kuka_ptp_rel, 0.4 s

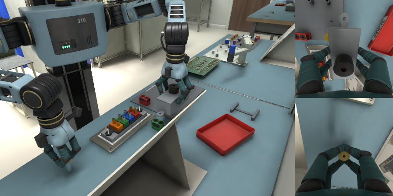R joints 88 45 -93 86 -91 85 -164, 533 -227 59, 0 0 -100, 90 43 0, 0, tips 19 -3 130, 19 4 130, -19 4 130, -19 -2 129. L joints 110 32 -116 81 -71 79 59, 547 172 122, 0 0 -100, 96 27 0, 52, tips 18 34 130, 19 -34 131, -19 -34 131, -19 34 131. Torso joints 680. Base. Camera 997 -270 508, -68 50 -53, 60 80 -2

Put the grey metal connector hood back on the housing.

R: PTP_REL {A1 -0.01, A2 -0.06, A3 -0.01, A4 -0.07, A5 0.00, A6 0.00, A7 -0.01}
L: PTP_REL {A1 0.52, A2 -10.40, A3 2.74, A4 5.33, A5 1.14, A6 -2.05, A7 15.22}
L: GRIP(36.7)
L: SET_thumb({thumb_x 0.0, thumb_y 1.0, thumb_z 0.1})
L: SET_ring({ring_x 0.0, ring_y 1.0, ring_z 0.6})
